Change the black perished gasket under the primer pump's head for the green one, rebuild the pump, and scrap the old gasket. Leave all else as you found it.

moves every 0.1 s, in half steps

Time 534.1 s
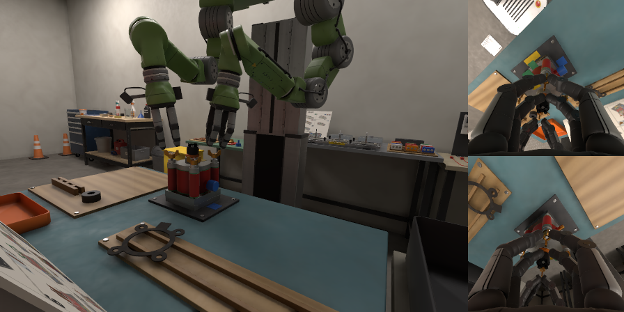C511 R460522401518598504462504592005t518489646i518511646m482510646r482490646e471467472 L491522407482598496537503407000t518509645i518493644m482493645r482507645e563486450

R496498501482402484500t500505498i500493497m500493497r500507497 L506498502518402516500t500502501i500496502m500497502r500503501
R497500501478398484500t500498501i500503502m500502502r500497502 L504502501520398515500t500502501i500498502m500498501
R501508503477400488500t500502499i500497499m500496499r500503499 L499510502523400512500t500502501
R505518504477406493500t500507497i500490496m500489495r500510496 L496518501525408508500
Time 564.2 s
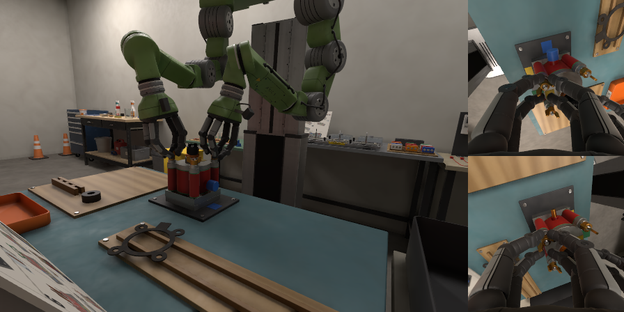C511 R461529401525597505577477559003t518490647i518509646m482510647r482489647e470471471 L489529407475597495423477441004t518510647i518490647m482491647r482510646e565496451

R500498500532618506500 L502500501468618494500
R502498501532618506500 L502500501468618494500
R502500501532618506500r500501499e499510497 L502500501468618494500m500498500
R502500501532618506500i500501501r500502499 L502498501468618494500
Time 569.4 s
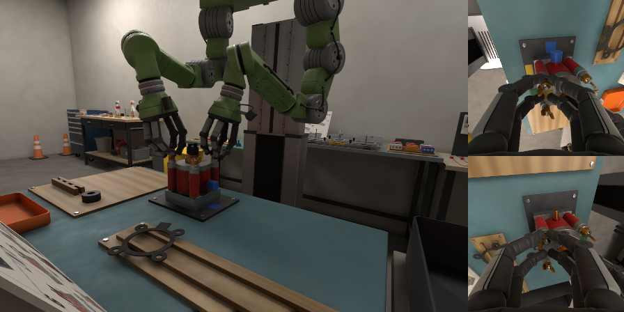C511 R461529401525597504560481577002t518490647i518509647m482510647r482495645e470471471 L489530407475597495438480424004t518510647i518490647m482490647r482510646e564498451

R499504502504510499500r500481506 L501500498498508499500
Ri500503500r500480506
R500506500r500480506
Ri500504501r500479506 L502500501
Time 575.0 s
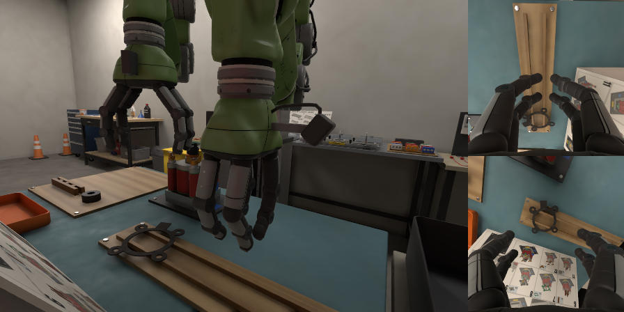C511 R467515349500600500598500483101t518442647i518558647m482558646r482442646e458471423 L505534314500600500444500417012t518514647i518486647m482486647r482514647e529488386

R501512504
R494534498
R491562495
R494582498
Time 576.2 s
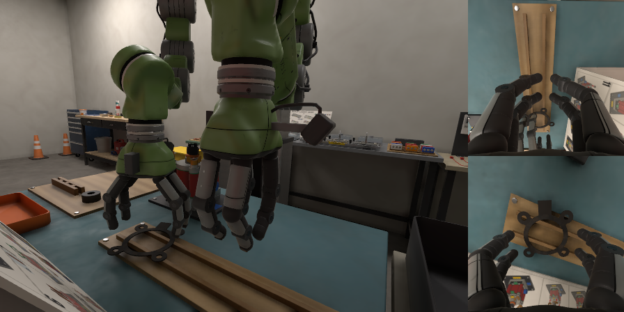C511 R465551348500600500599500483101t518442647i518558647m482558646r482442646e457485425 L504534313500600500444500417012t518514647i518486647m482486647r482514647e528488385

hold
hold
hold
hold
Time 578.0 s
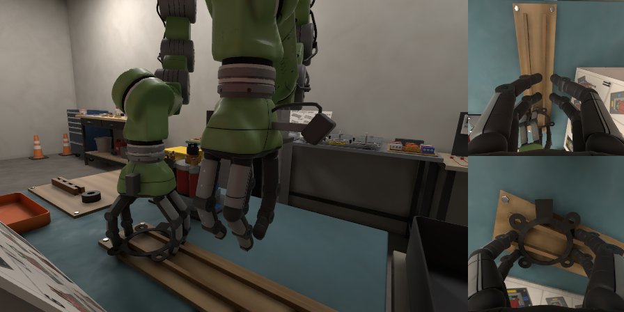C511 R465560348500600500599500483091t518447647i518553646m482552646r482448646e457486424 L505534314500600500444500417012t518514647i518486647m482486647r482514647e528488385

Rt500502500i500495500m500494500r500506500
Rt500502500i500494500m500494500r500506500
Rt500503500i500494500m500499500r500501500
Rt500504500i500494500
Rt500504500i500499500
Rt500501500i500497500m500497500r500503500
Rt500502500i500493500m500493500r500507500
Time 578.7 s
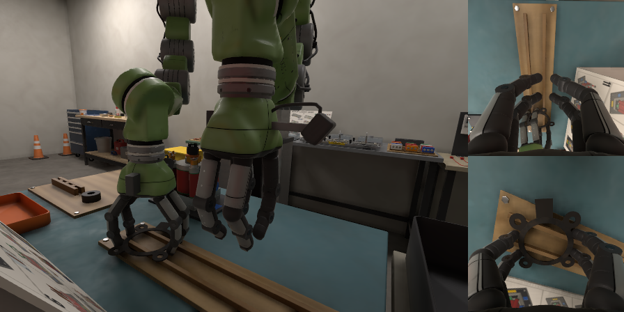C511 R465560348500600500599500483083t518450647i518549646m482549646r482451646e457486424 L505534314500600500444500417012t518514647i518486647m482486647r482514647e528488385

hold
R499494502t500503500
R499488502
R499480502
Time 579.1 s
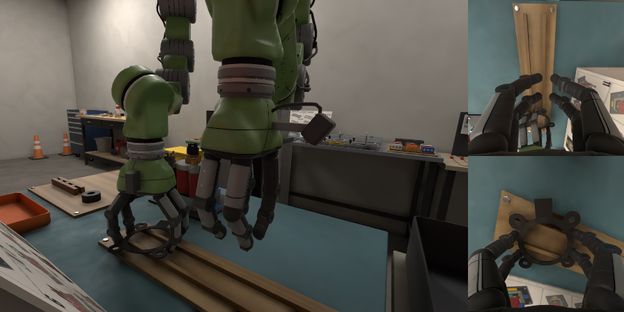C511 R465558348500600500599500483082t518450647i518548646m482548646r482451646e457486424 L505534314500600500444500417012t518514647i518486647m482486647r482514647e528488385

R499474502
R501468503
R501468503
R499480504
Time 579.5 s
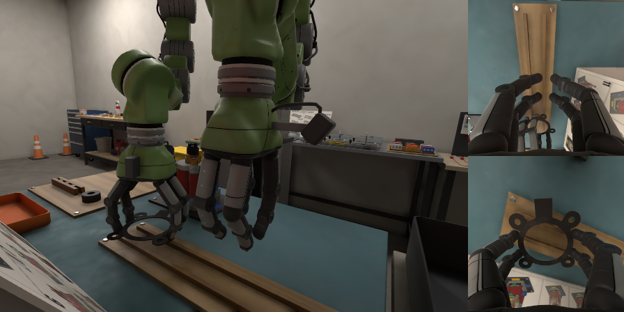C511 R465552348500600499599500484082t518450647i518548646m482548646r482451646e457485425 L505534314500600500444500417012t518514647i518486647m482486647r482514647e528488385

hold
hold
hold
R479492512
R454484525
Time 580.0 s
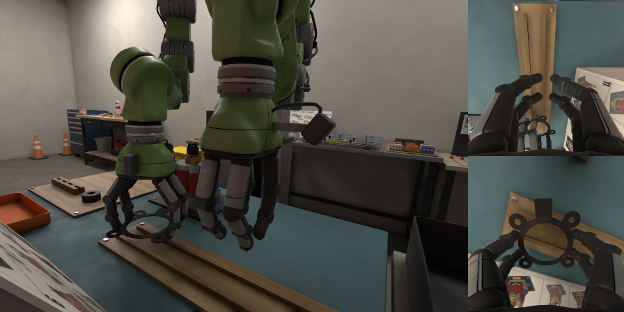C511 R463552348500600500599500484082t518450647i518548646m482548646r482451646e457485426 L505534314500600500444500417012t518514647i518486647m482486647r482514647e528488385

R429476538
R413472547
R404476555
R405482559502504501500
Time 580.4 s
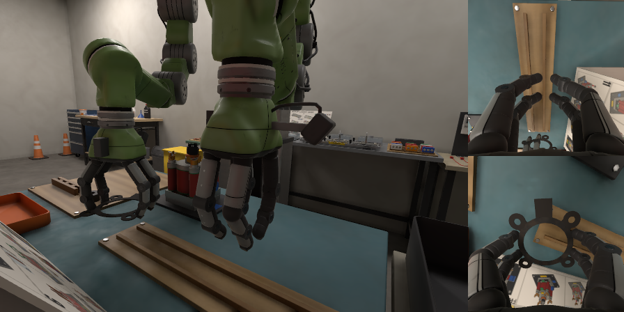C511 R446547357500600499599500483082t518450647i518548646m482548646r482451646e452487435 L505534314500600500444500417012t518514647i518486647m482486647r482514647e528488385

R408488562502516501500e481498544
R409494565502526501500e485498546
R410500567502528501500
R410500569502526501500
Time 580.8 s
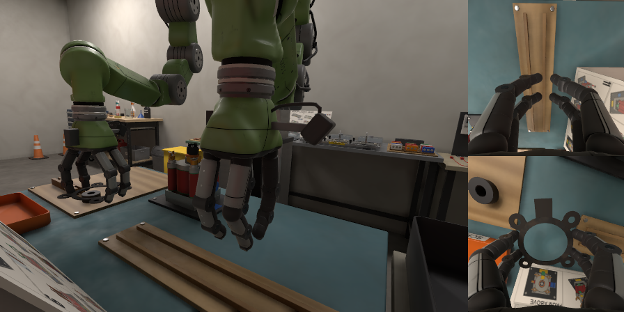C511 R427545371501600500595499469082t518450647i518548646m482548646r482451646e448487445 L505534314500600500444500417012t518514647i518486647m482486647r482514647e528488385

R406500568501526503500
R405500566499528502500
R399502551499530502500
R395504533502530501500
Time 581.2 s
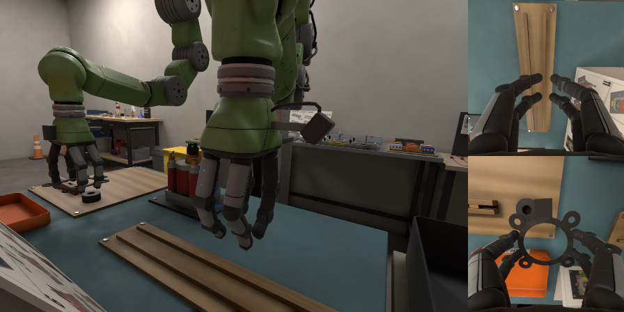C511 R407545383501600499587499450082t518450647i518548646m482548646r482451646e446488450 L504534314500600500444500417012t518514647i518486647m482486647r482514647e528488385

R392506500502520501500
R396508470
R406510442
R418510423
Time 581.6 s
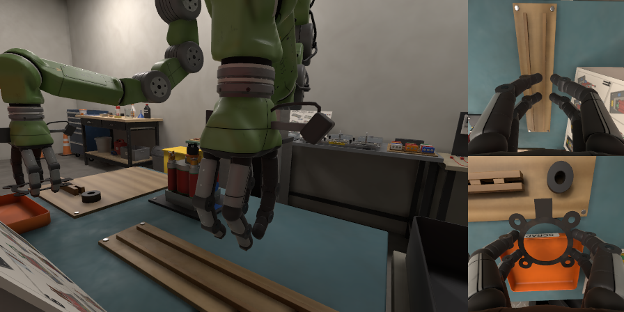C511 R386548379501600500582499443082t518450647i518548646m482548646r482451646e434485439 L504534314500600500444500417012t518514647i518486647m482486647r482514647e528488385

R429508416
R438506419
R454502434
R469500454
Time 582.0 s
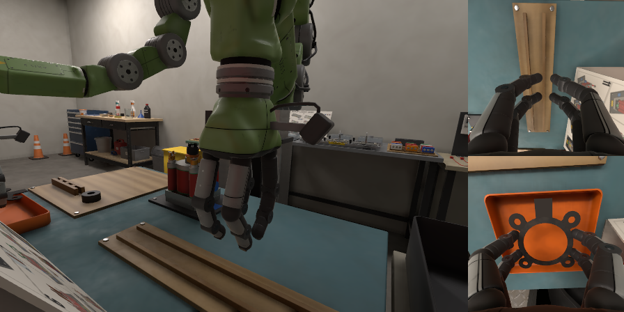C511 R372550363501600501582499443082t518450647i518548646m482548646r482451646e420477422 L504534314500600500444500417012t518514647i518486647m482486647r482514647e528488385

R484500478
R496498492
hold
hold
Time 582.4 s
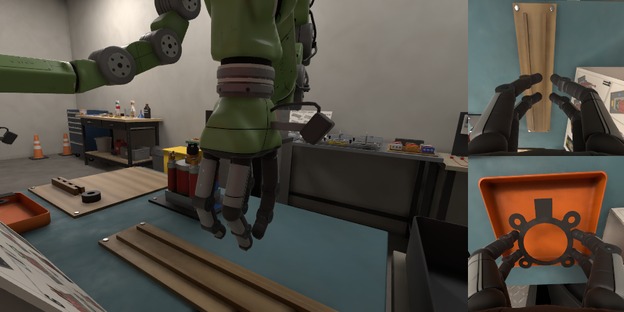C511 R370550359501600500582500443082t518450647i518548646m482548646r482451646e418475419 L504534314500600500444500417012t518514647i518486647m482486647r482514647e528488386

hold
hold
R502498501
R502498501
hold
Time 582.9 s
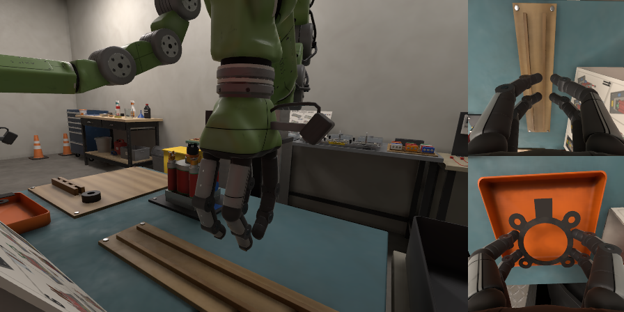C511 R370550359500600500582500443082t518450647i518548646m482548646r482451646e418475419 L504534314500600500444500417012t518514647i518486647m482486647r482514647e528488385

hold
R507512511
R511524518
R508532515
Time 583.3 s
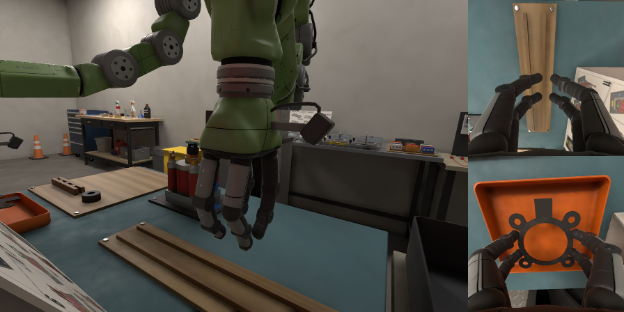C511 R371553361500600500582500443082t518450647i518548646m482548646r482451646e419476420 L504534314500600500444500417012t518514647i518486647m482486647r482514647e528488385

R503532505
R501532503
R501528503t500502500i500496500m500496500r500505500
R501516503t500501500i500499500m500499500r500502500
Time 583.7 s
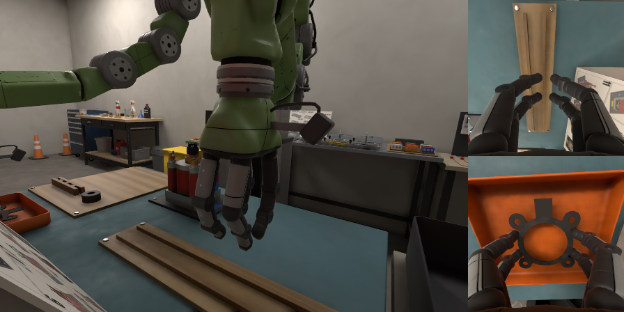C511 R371560361501600500582500443082t518450647i518548646m482548646r482451646e418477420 L504534314500600500444500417012t518514647i518486647m482486647r482514647e528488385

Rt500499500i500501500m500501500r500499500
R501498503t500499500i500501500m500501500r500499500
Rt500498500i500502500m500502500r500498500
Rt500497500i500503500m500503500r500497500
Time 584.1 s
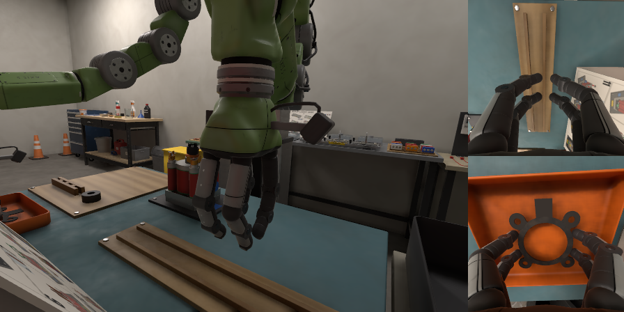C511 R371560361500600500582500443086t518448647i518550646m482550646r482449646e418477420 L504534314500600500444500417012t518514647i518486647m482486647r482514647e528488385

Rt500494500i500507500m500507500r500494500
Rt500490500i500511500m500511500r500490500
Rt500489500i500513500m500513500r500488500
hold
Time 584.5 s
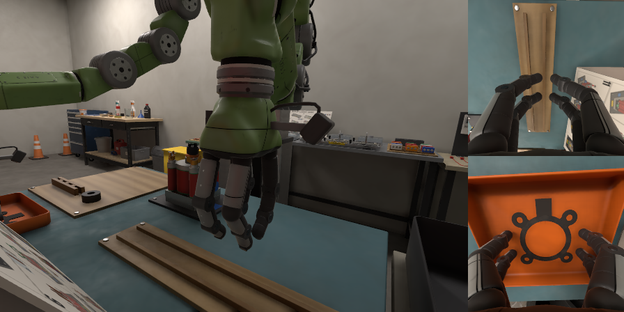C511 R371560361500600500582500443109t518437647i518562646m482562646r482438646e418477419 L504534314500600500444500417012t518514647i518486647m482486647r482514647e528488385

hold
hold
hold
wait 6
R503498503
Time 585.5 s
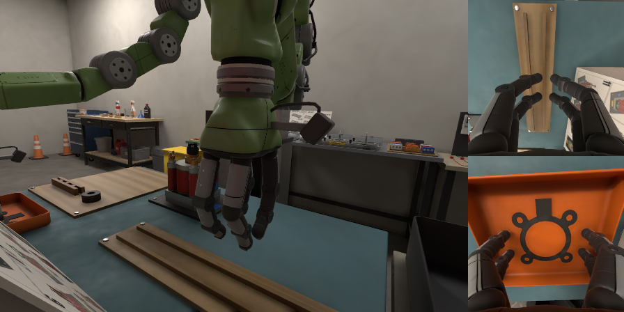C511 R371560361500600500582500443114t518435647i518565646m482565646r482435646e418477420 L504534314500600500444500417012t518514647i518486647m482486647r482514647e528488385

hold
R501498503
hold
R501494503
R501478503
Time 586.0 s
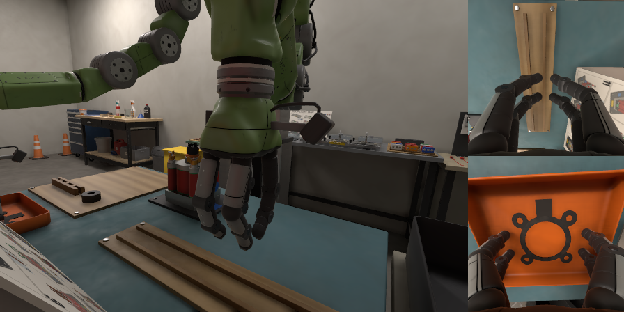C511 R371560362500600500582500443114t518435647i518565646m482565646r482435646e419477420 L504534314500600500444500417012t518514647i518486647m482486647r482514647e528488385

R501456503
R504432508
R510416516
R519414532
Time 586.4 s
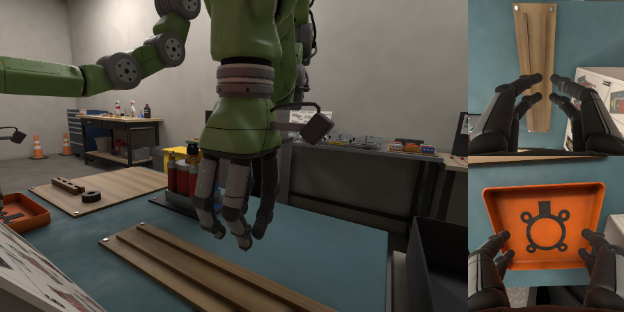C511 R372547363500600499582500443114t518435647i518565646m482565646r482435646e421478423 L504534314500600500444500417012t518514647i518486647m482486647r482514647e528488385

R529420545e530496537
R536428552
R534436551
R528452543
